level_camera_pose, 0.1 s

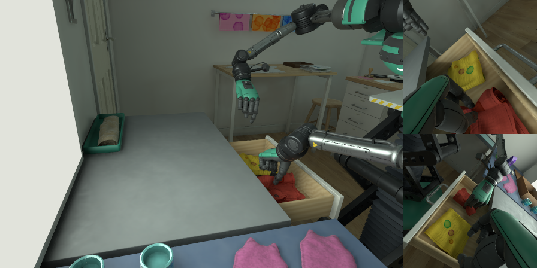R 184 296 867, -1 100 0, 22 0 -98, 22, tips 15 22 124, 15 73 126, 7 44 74, -10 40 66, -21 39 59. L 239 425 653, 0 100 3, 22 3 -97, 0, tips 15 -38 124, 17 -53 125, 7 -45 63, -10 -43 56, -22 -42 51. Base. Camera 1089, 1 39 92, 100 -2 0
R546574467499600500522500402022t500500500i500500500m500500500r500500500l500500500 L560606413500600503522503403000t500500500i500500500m500500500r500500500l500500500 B500500500

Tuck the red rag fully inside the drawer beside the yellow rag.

L560606412501600498522498403000t504473488i505526486
